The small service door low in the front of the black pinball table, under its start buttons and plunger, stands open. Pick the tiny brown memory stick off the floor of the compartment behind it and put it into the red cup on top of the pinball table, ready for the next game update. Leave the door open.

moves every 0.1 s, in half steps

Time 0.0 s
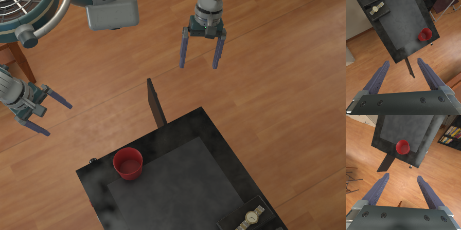C567 R428775362537593501438526426080e366737395 L520768398491591460401488495080e548743463

hold
R507508505498498500500 L504504503
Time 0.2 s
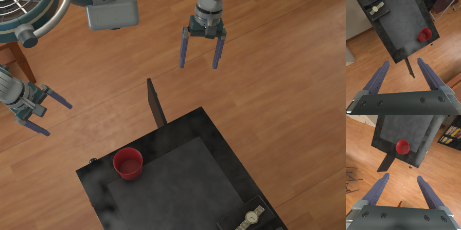C567 R428775362537593501438526426080e366737395 L520768398491591460401488495080e548743463

R520518513496494497500 L507508505
R537534526493490495500 L515518508
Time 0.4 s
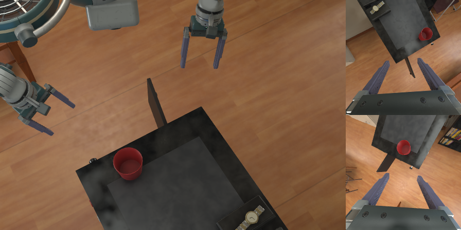C567 R431777363538592501440525424080e366738395 L521769399491591460401488495080e548743464

R551550536491484495500 L523526512
R560560544489482492500 L533534519
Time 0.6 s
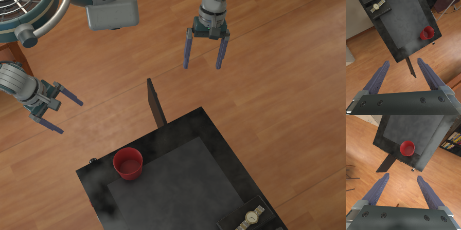C567 R436783367540592500445524420080e366739396 L524772400491591460401488495080e549745467

R568564547487480490500 L539538522
R569568551485478490500 L545538525
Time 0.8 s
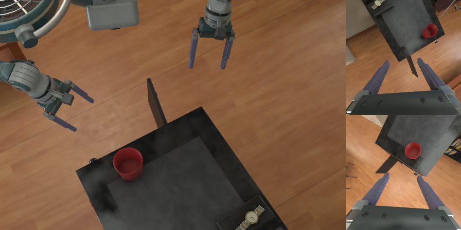C567 R443790372543590498452521415080e367742396 L528776402490591460401487495080e550746472

R571568551485478492500 L550536528
R571566551487480492500 L554532531
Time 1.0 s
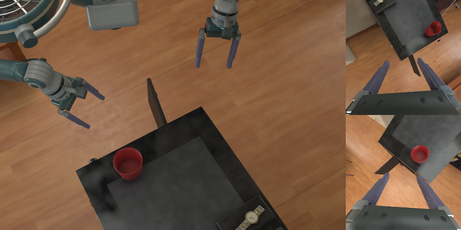C567 R448795376545589497457519412080e369747395 L532779404490591460401487495080e551747477

R569566549487480492500 L554526531
R569566549487480490500 L554520531
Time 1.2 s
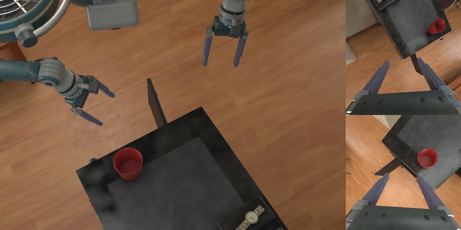C567 R457803382548587497466515407080e373753395 L539782408490591460401487495080e552746483

R571568549485478490500 L554518531
R571568551485478492500 L552516528
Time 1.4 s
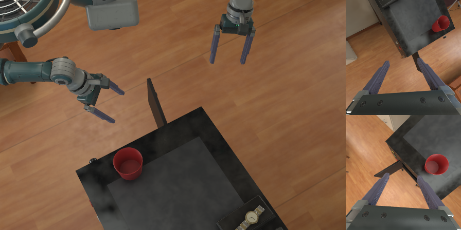C567 R465810387552586496474512404080e377760396 L544784411490591460401487495080e552745487

R569568551485478492500 L549516526
R565564548487480492500 L543516525
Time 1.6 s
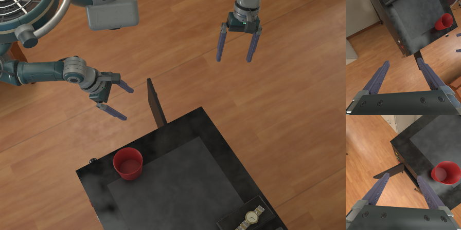C567 R472817393554584496481508402080e382766398 L549785414490591460401487495080e552744491

R560558544487482492500 L535516522
R549548534489486494500 L526514514
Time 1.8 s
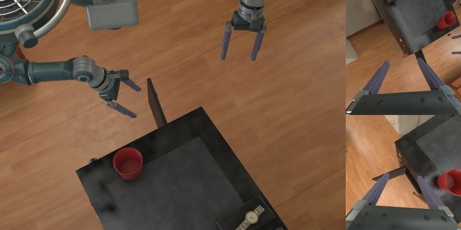C567 R478823397557582496488504401080e387771400 L552787416491591460401488495080e552744493

R537536526493490495500 L519510509
R520520515496494497500 L509506505
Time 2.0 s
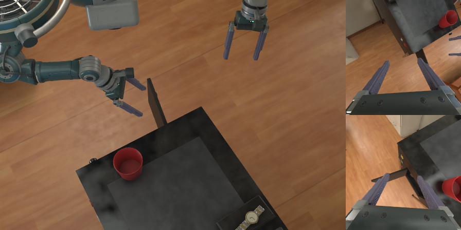C567 R481826399558581496491502400080e390774402 L554788417491591460401488495080e552743494

R509508507
hold
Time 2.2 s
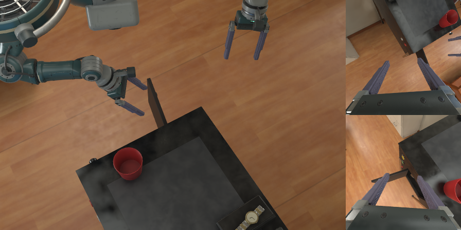C567 R482827400558581496491501400080e391775403 L554788417491591460401488495080e552743495

hold
hold
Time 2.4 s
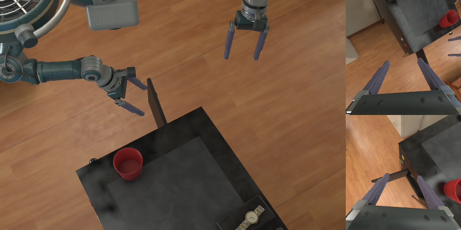C567 R482827400558581496491501400080e391775403 L554788417491591460401488495080e552743495

hold
hold
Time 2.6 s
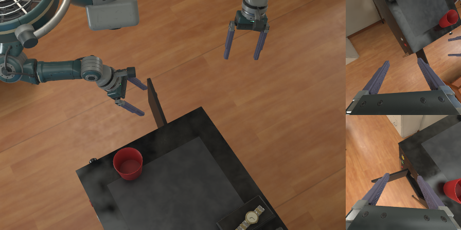C567 R482827399558581496491502400080e391775403 L554788417491591460401488495080e552743495

R498504500 L502504500
R498512500e498508498 L502510500e500510500
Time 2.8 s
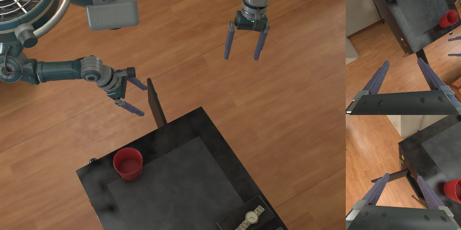C567 R481827399558581496491502400080e391775403 L554788417491591460401488495080e552743495

R500520500e498518498 L500520500e500520500
R500526500e500528498 L498526500e500528500
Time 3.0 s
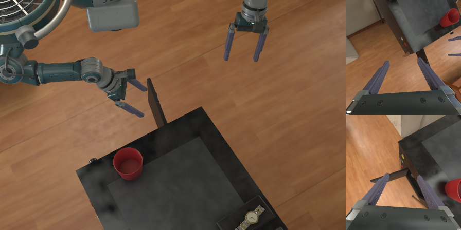C567 R481830399558581496491501400080e391777403 L554791417491591461401488495080e552745495

R500532500e500534498 L500532500e500534500
R500540500e498540500 L500540500e500540500
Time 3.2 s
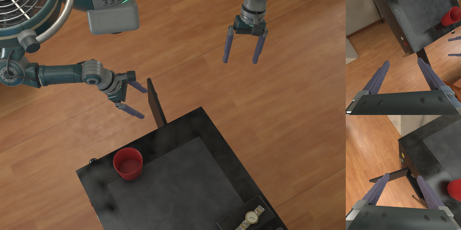C567 R481832399558581496491501400080e391780403 L554793417491591460401488495080e552748495

R500546500e500544500 L500546500e500544500
R500552500e500546502 L500552500e500548502
